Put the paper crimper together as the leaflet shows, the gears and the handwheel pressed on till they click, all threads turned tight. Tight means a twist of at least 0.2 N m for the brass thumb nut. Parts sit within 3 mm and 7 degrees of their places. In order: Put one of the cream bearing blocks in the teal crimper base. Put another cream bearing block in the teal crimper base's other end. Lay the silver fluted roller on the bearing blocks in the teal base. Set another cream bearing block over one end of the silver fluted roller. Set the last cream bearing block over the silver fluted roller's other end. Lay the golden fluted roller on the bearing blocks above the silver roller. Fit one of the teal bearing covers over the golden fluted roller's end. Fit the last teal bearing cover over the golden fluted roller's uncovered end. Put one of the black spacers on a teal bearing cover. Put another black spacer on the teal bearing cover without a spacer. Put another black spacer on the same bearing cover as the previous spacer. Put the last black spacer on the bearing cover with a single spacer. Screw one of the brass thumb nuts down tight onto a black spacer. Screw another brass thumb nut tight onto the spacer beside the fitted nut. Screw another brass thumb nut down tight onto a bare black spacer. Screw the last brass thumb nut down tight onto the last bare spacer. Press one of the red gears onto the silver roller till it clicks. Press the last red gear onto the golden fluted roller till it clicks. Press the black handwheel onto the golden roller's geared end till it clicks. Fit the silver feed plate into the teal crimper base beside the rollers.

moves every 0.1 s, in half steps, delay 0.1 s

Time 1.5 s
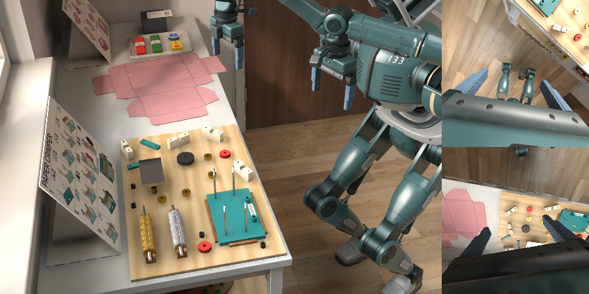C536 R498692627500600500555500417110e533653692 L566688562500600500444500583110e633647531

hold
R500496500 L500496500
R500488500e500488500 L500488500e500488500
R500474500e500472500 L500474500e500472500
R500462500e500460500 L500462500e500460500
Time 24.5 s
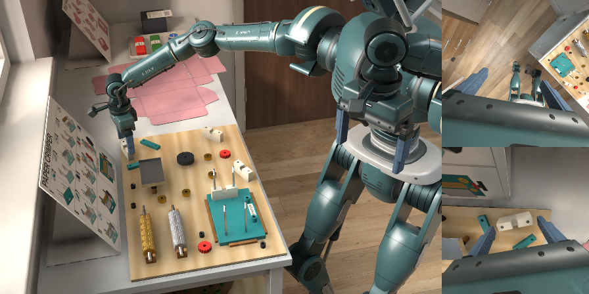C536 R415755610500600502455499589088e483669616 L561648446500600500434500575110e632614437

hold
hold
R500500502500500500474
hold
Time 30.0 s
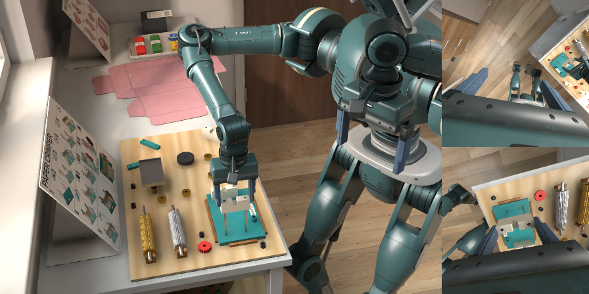C536 R500732513499600501402499481073e477654579 L561648446500600500434500575110e632615437

hold
hold
hold
R502502500500500498500
hold
R502504500
hold
R502506500
hold
R502508500
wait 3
R504504500
hold
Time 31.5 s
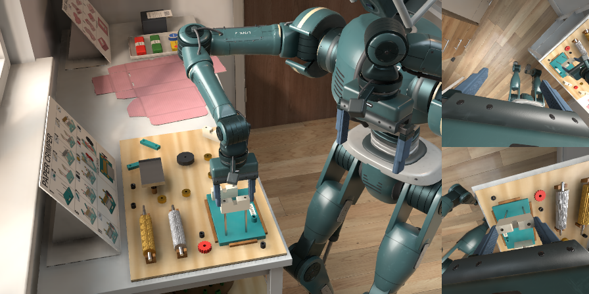C536 R500732513499600501402499481073e477654579 L561648446500600500434500575110e632615437

hold
hold
R500500502
hold
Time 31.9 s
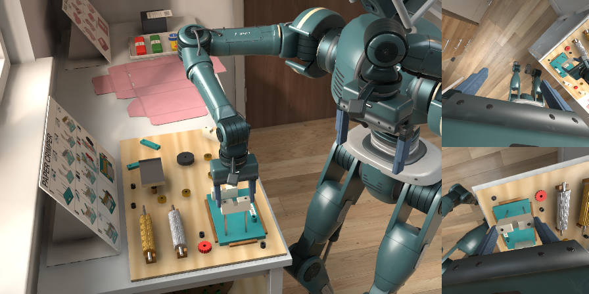C536 R500733512500600501402500481073e477654579 L561648446500600500434500575110e632615437

R500500500
hold
R502498498
hold
hold
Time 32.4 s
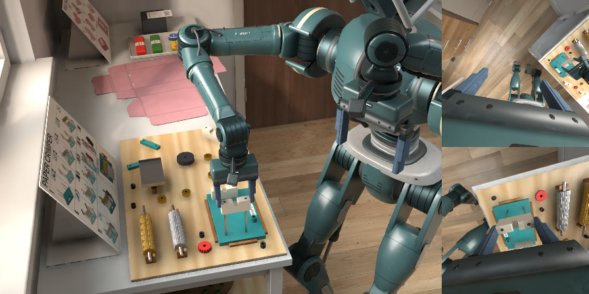C536 R500733512500600501402500481073e477654579 L561648446500600500434500575110e632615437

R502500500
hold
R500502500
hold
R500504500
hold
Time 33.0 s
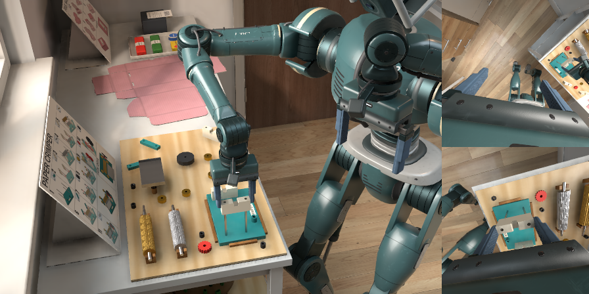C536 R500733512500600501402500481073e477654579 L561648446500600500434500575110e632615437

hold
hold
R500528500
R500560502
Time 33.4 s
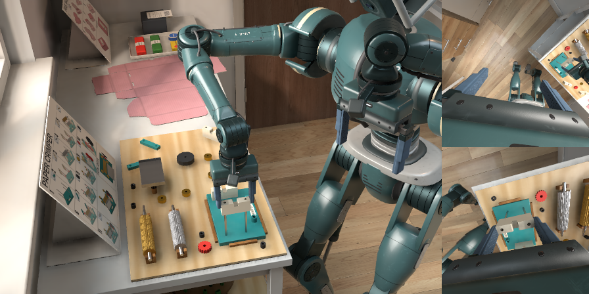C536 R500733512500600501402500481073e477654579 L561648446500600500434500575110e632615437

R500578502
R502578500
R502562500
R502542500
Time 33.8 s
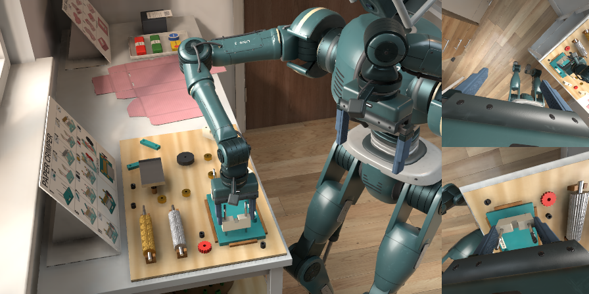C536 R500750512500600501402500481073e478662577 L561648446500600500434500575110e632615437

R500522502
hold
hold
hold
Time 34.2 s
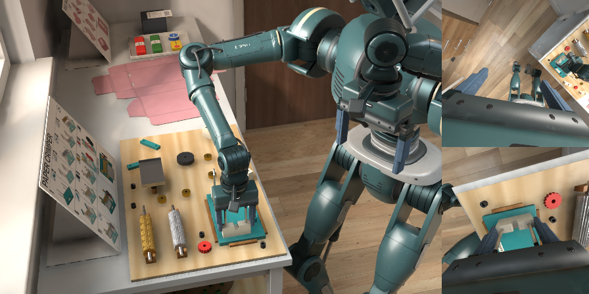C536 R500754513500600501402500481073e478665576 L561648446500600500434500575110e632615437

R502500500500500500512
hold
hold
hold
hold
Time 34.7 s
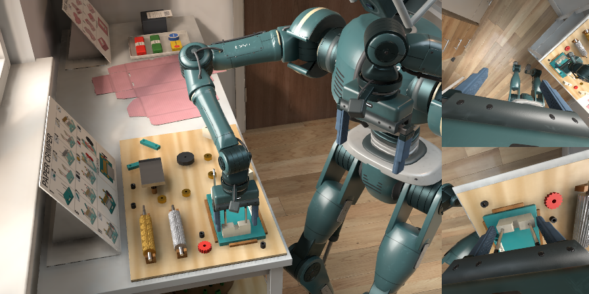C536 R501754513500600501402500481085e478665576 L561648446500600500434500575110e632615437

hold
R500474500
R498448500e497466508
R496422498
R494410501
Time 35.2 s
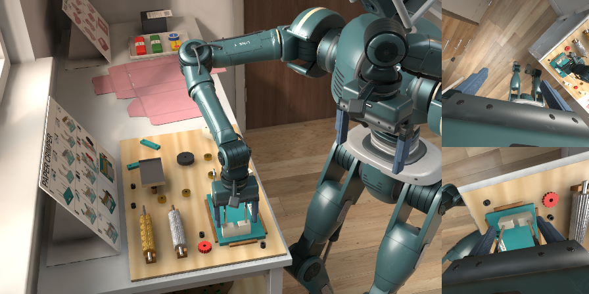C536 R501750513500600501402500481085e478662577 L561648446500600500434500575110e632615437

R484402502
R466404504
R440430506502502500500
R414460507
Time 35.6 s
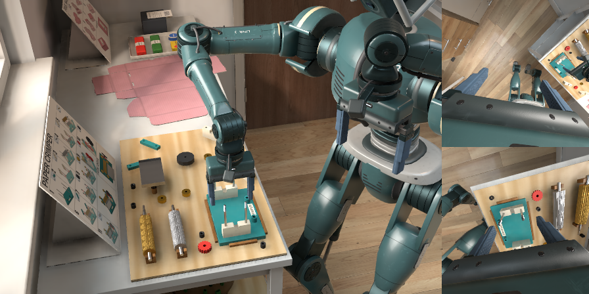C536 R497729513500600500402500481085e477652582 L561648446500600500434500575110e632615437

R402498508
R402528508500500500463
R409552510e498522502
R416566509e499524490
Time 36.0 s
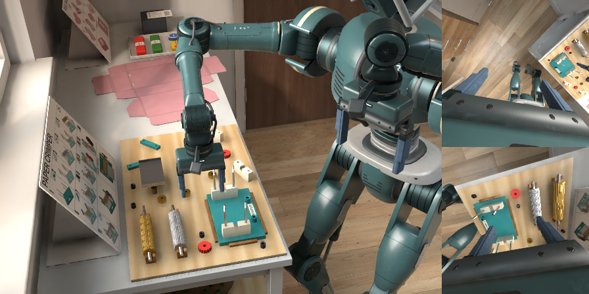C536 R478726514500600501402500482085e477653586 L561648446500600500434500575110e632615437

R432578505e498534482
R450586503500500502500
R472576503
R488560501
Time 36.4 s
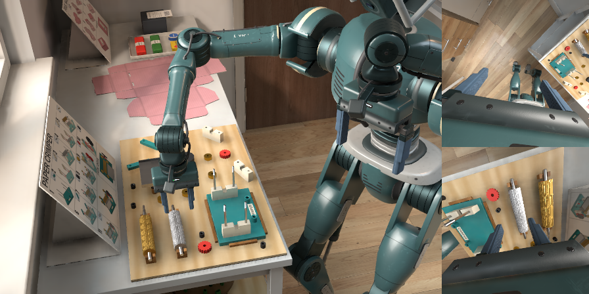C536 R463742516500600502402501482049e477660583 L561648446500600500434500575110e632615437

R496538500
R498520498
R500508500
hold
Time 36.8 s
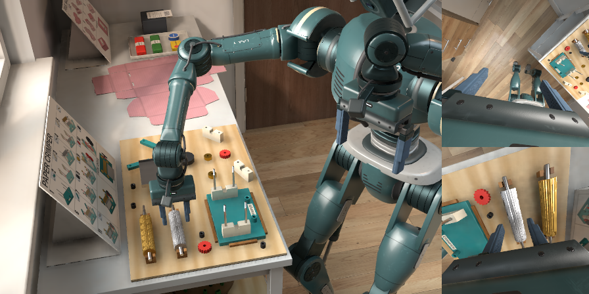C536 R461751516500600502402500482048e477664581 L561648446500600500434500575110e632615437

hold
hold
R500520500
R500540500
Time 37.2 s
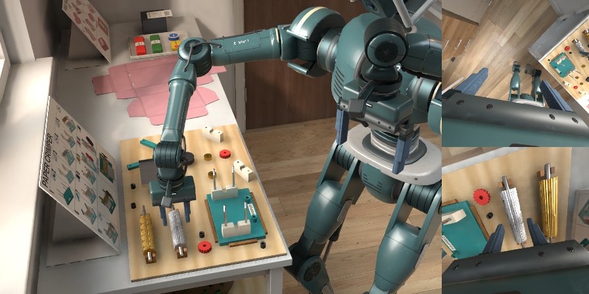C536 R461751516499600501402500482048e477664581 L561648446500600500434500575110e632615437

R500548500
R500540500
R500526498
hold
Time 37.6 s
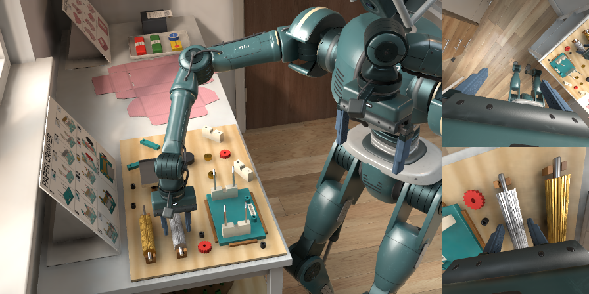C536 R461760516500600502402500482048e478669579 L561648446500600500434500575110e632615437

R500502500
hold
R500500500500500500472
hold
hold
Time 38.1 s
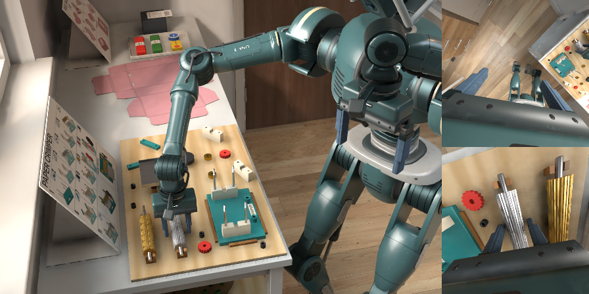C536 R461761516499600501402500482046e478670579 L561648446500600500434500575110e632615437

hold
hold
hold
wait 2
R502474502
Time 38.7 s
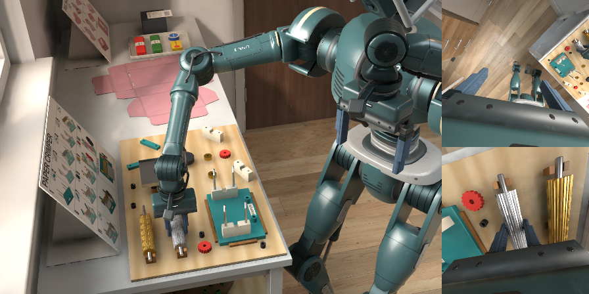C536 R461761516499600501402500481032e478670579 L561648446500600500434500575110e632615437

R506442503
R519412508
R540400516
R555400522e497442547 Le500500498
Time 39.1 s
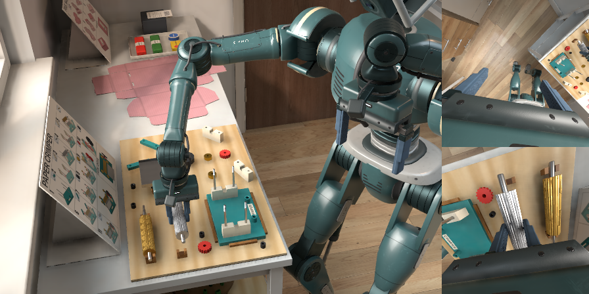C536 R464748517499600501402500482032e477664583 L561648446500600500434500575110e632615437

R563406526
R571412529
R576420532
R584440535
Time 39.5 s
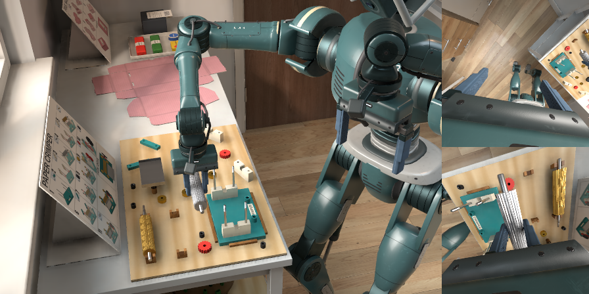C536 R476731522499600501402499482032e477654593 L561648446500600500434500575110e632615437

R588470537
R574526531
R550574521e497524494
R530600513
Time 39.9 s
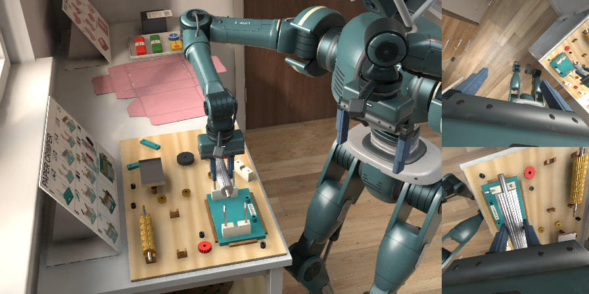C536 R494728530499600501402500482032e478652600 L561648446500600500434500575110e632615437

R515596506500498500500
R506574503
R502546500
R500520500
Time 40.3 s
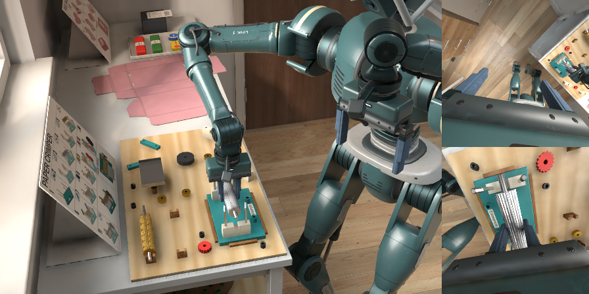C536 R497746531499600502402500481032e477660596 L561648446500600500434500575110e632615437

R500504500
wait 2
R500498500
R500502500
R500506500
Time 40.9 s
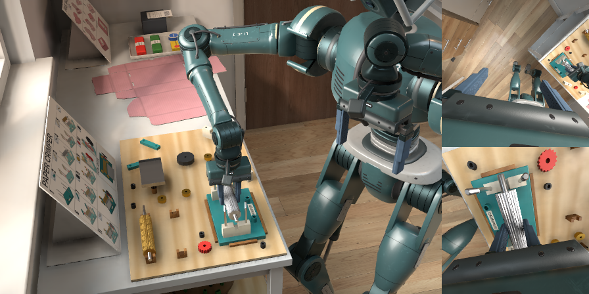C536 R497748531499600501402500481032e477661595 L561648446500600500434500575110e632615437

R500508502
R500508500
R500510500
R500510500
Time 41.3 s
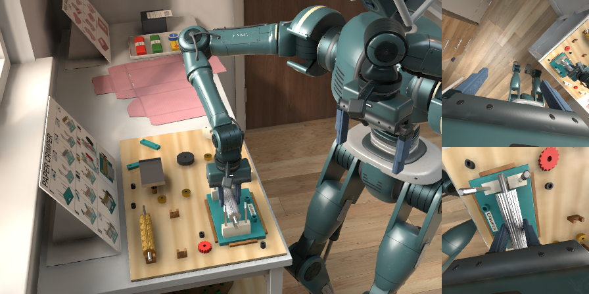C536 R497750531499600502402500481032e477662595 L561648446500600500434500575110e632615437

R500510500
R500510500
R500510500
R500508500
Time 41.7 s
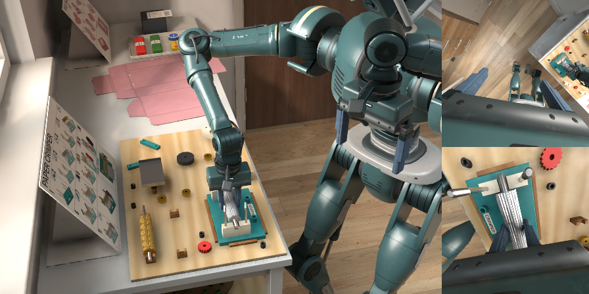C536 R497753531499600502402500481032e477663594 L561648446500600500434500575110e632615437

R500508500
R500510500
hold
hold
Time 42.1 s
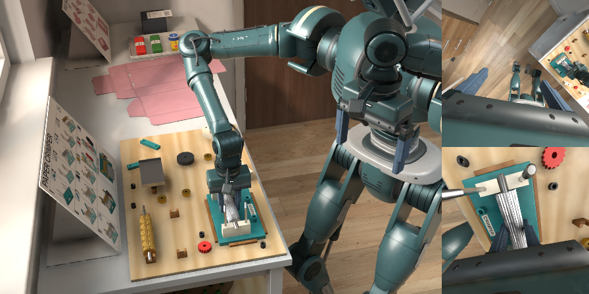C536 R497755531499600502402500481032e477665594 L561648446500600500434500575110e632615437

hold
R500502500500500498511
hold
hold
hold
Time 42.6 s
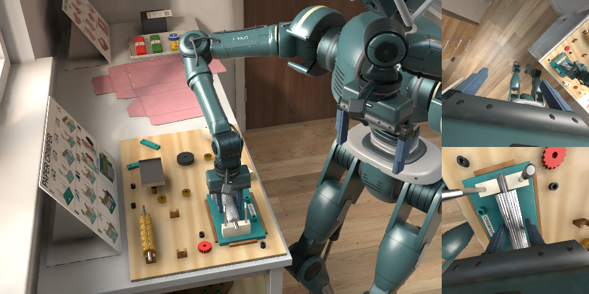C536 R497755531500600502402500481043e477665594 L561648446500600500434500575110e632615437

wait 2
R500470502500506500500
R502438502500516500540e498466520
R503404510500534502540e501454530
R506388523500552500540e507452550 Le502500500
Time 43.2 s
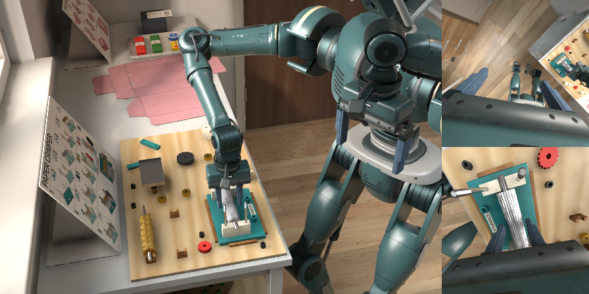C536 R497749532500600501401500486045e477662596 L561648446500600500434500575110e632615437

R513394551500560500534
R520420580500562500500
R525472602502562500500
R528518616502564498500
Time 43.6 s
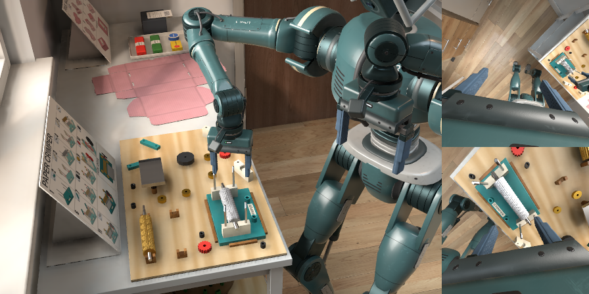C536 R499728541500600500403500526081e480654611 L561648446500600500434500575110e632615437

R528552616502562500500
R528564610500560500500
R526568598500556500500
R520562580502548500500
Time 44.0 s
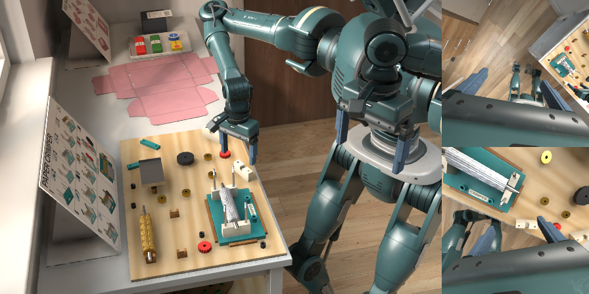C536 R505736565500600500425500566088e493659636 L561648446500600500434500575110e632615437

R514550553502532500500
R507536529500516500500
R501518510
hold
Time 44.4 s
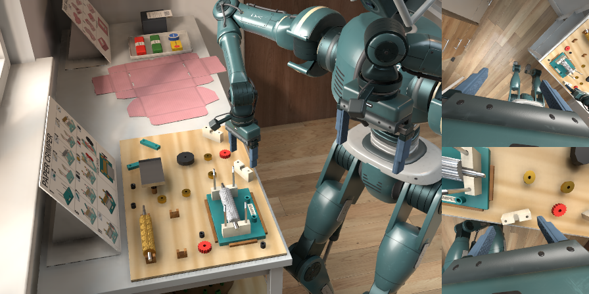C536 R508746577501600501443500582088e502661645 L561648446500600500434500575110e632615437

hold
R500500500
R500504500
R500520500
R502538500
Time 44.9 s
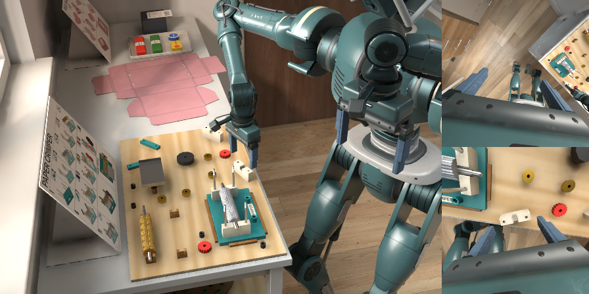C536 R508748578501600500444500583088e502661645 L561648446500600500434500575110e632615437

R502546500
R500540500
R500524500
R500512500
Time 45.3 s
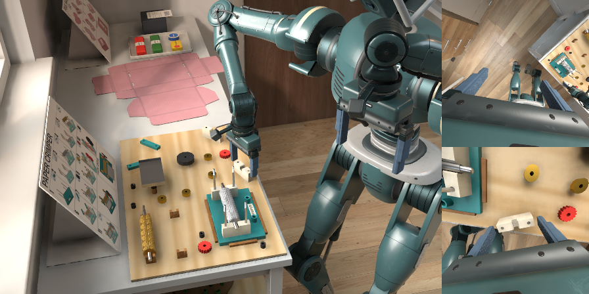C536 R508757578501600501444500583088e497662641 L561648446500600500434500575110e632615437

hold
hold
R500500500500500500474
hold
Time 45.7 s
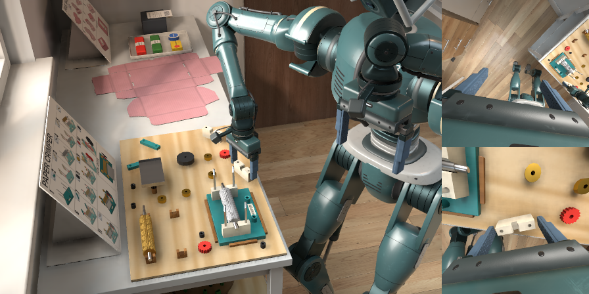C536 R508758578501600501444500583088e497663640 L561648446500600500434500575110e632615437

hold
hold
hold
hold
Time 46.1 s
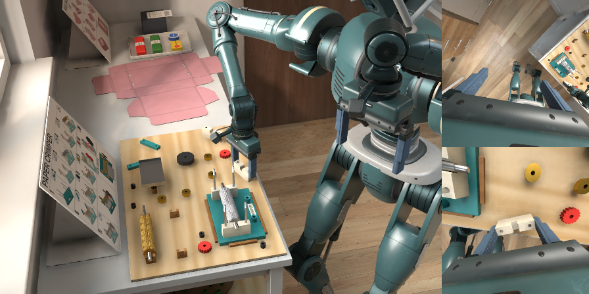C536 R508758578501600501444500583074e497663640 L561648446500600500434500575110e632615437

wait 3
Re506504503
hold
hold
Re504504502
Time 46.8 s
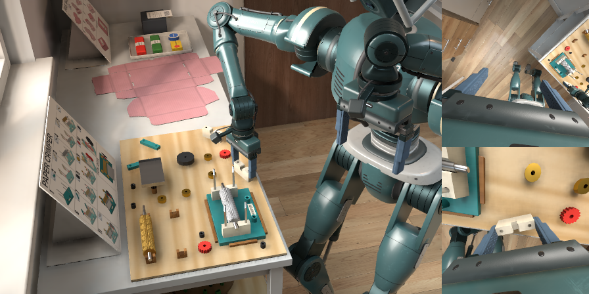C536 R508758578501600501444500583073e497663640 L561648446500600500434500575110e632615437

hold
Re504504502
Re504502502
Re507504505
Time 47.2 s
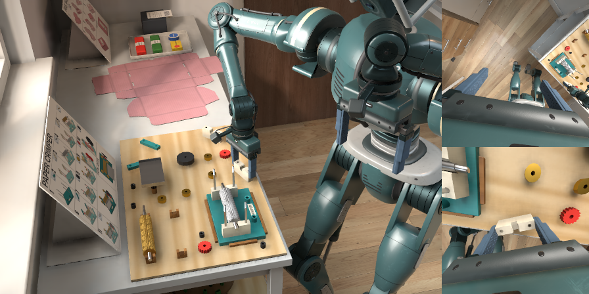C536 R508758578501600501444500583073e498664641 L561648446500600500434500575110e632615437

hold
Re506504501
Re508508503
hold
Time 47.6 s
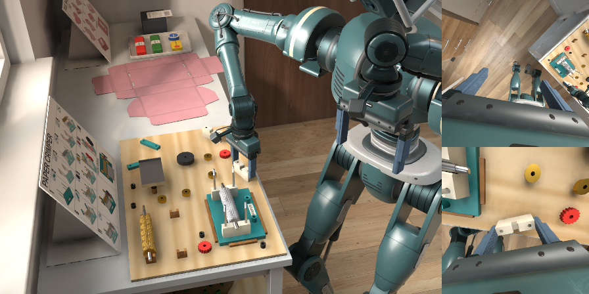C536 R508758578501600501444500583073e498665642 L561648446500600500434500575110e632615437

hold
Re507506505
hold
hold
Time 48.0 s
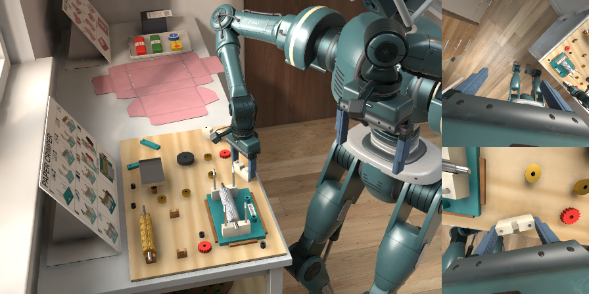C536 R508758578501600501444500583073e499666642 L561648446500600500434500575110e632615437

R500486500500508500500
R500468498500518500500
R497450494500536500500
R495442492500556500500
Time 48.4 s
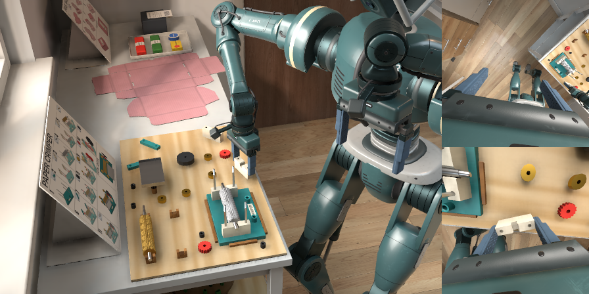C536 R508754578501600500452500587073e500664643 L561648446500600500434500575110e632615437

R493440487500570500500
R490442481500572500500
R487446475500572498500
R485450469500572498500
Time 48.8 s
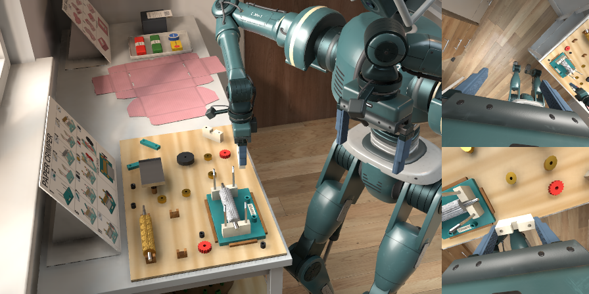C536 R506741574501600500499500600073e501659644 L561648446500600500434500575110e632615437

R482454464500574500500
R480460460502574500500e484552480
R475464456502574500500e481566472
R475470454500574500500e480568462
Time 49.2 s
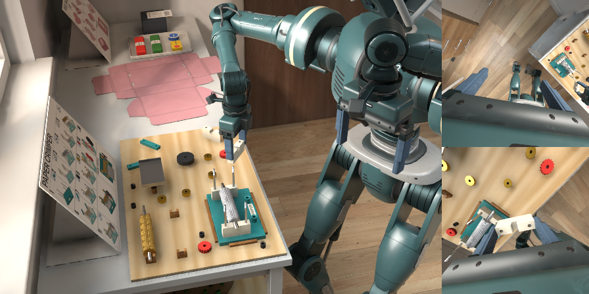C536 R502732566501600500551499586073e498665641 L561648446500600500434500575110e632615437

R472470449500574502500e475564452
R472474449500572500500
R473480451500568500500
R475488454500564502500
